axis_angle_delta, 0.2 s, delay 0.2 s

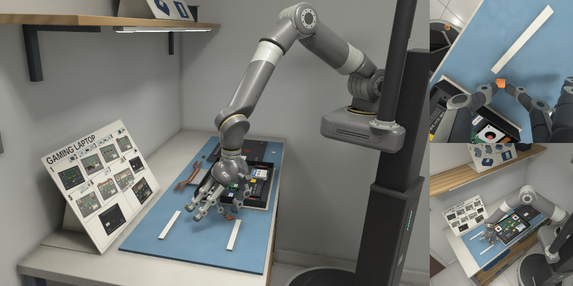R 235 562 47, 0 -1 -100, 37 93 -1, 12, tips 0 -19 176, 30 124 158, 0 17 178, -30 122 159. Base. Camera -390 1315 593, 64 -70 -32, -73 -68 2

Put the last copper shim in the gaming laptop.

position: 0.1 0.0 -1.4; gripper: 1.2; thumb: 0.0 0.0 0.0; index: 0.0 0.1 -0.1; middle: 0.0 0.0 0.0; ring: 0.0 0.3 -0.3
base: 0.0 0.0 0.0
